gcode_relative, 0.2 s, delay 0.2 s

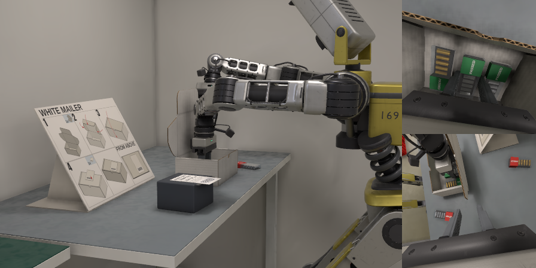R 570 -248 949, -1 44 -90, 100 2 0, 36. L 506 -44 780, 0 0 -100, -2 100 0, 41. Base. Camera -100 1567 1143, 36 -92 -14, -93 -36 -1

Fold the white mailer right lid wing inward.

T2 G91 G1 X0.0 Y-0.1 Z1.8 A0.0 B0.0 C0.0 S55.9
